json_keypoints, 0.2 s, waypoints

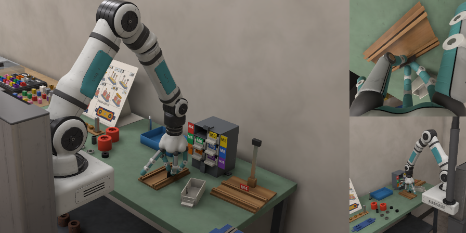R 510 -17 43, 0 0 -100, 0 -100 0, 14, tips 0 -15 146, 113 -37 129, 9 12 147, -8 12 146, -113 -37 129. Base. Camera -561 -976 852, 69 62 -38, 68 -73 4
{"arm": {"points": [510.6, -17.4, 162.8, 510.5, 0.0, 42.9, 510.4, -33.6, 42.7], "thumb": [0.0, -15.5, 146.5], "index": [113.1, -36.9, 128.9], "middle": [8.6, 11.8, 146.6], "ring": [-8.5, 11.7, 146.3], "little": [-112.9, -36.6, 129.1]}, "base": [0.0, 0.0, 0.000]}

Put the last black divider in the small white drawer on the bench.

{"arm": {"points": [511.1, -16.7, 162.9, 510.7, -3.3, 42.9, 510.4, -30.2, 42.9], "thumb": [0.0, -11.5, 146.5], "index": [113.9, -36.7, 127.9], "middle": [6.0, 8.3, 146.5], "ring": [-6.0, 8.7, 146.3], "little": [-113.0, -36.6, 129.0]}, "base": [0.5, 0.3, 0.000]}
